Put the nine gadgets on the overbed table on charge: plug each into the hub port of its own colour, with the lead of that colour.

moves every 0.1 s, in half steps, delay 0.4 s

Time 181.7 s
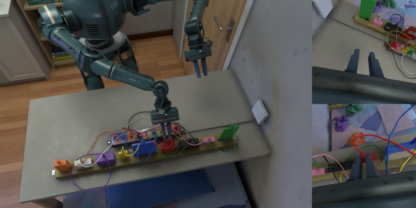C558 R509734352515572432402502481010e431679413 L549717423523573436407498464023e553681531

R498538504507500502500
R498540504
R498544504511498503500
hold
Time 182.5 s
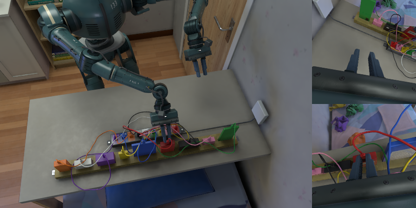C558 R509737352515571431402502480010e432682413 L549717424523573436407498464023e553681531

R499498501506500500500
hold
hold
R500500500
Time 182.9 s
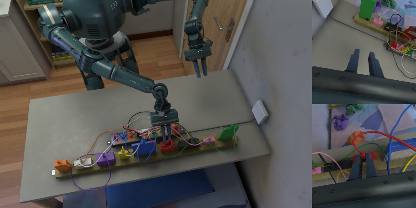C558 R509737352515572433402502480014e432681414 L549717423523573436407498464023e553681531

R501500501
R498494510
R495484524
R488466546
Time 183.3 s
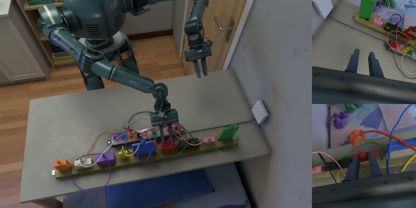C558 R509737352515574434402502480023e432680413 L549717423523573436407498464023e553681531

R483450564
R477438567
R476436565e469432496
R475444571e474434504
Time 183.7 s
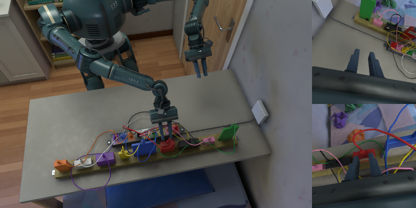C558 R508735356515574435402502480023e430678412 L549717423523573436407498464023e553681531

R476454578e480444508
R479464584500500500500e485454511
R480470585e491460514
R483478580e496468514
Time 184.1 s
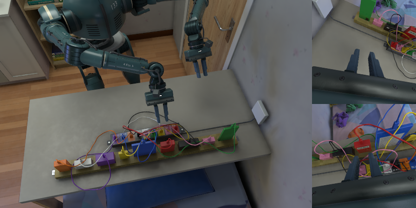C558 R503722371515574434402502479023e423663409 L549717423523573436407498464023e553681531

R487484569e502474514
R492490551
R496494531
R498498515
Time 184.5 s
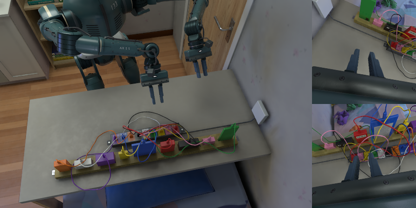C558 R498714389515574434402502479023e419653411 L549717423523573436407498464023e553681531

hold
hold
hold
hold
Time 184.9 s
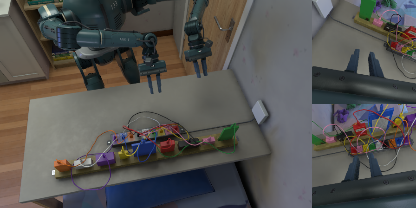C558 R497712398515574434402502479023e420649414 L549717423523573436407498464023e553681531

hold
hold
hold
hold
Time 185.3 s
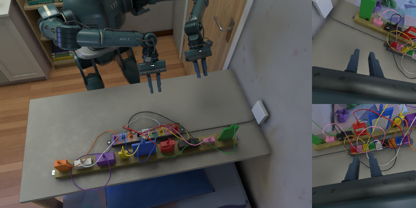C558 R496712398515574434402502480023e420648414 L549717423523573436407498464023e553681531

hold
hold
hold
hold
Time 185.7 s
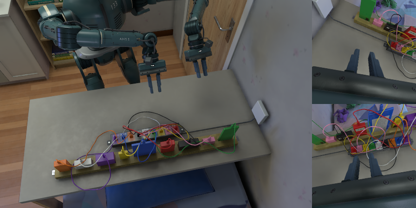C558 R496712398515574434402502480023e420648414 L549717423523573436407498464023e553681531

done
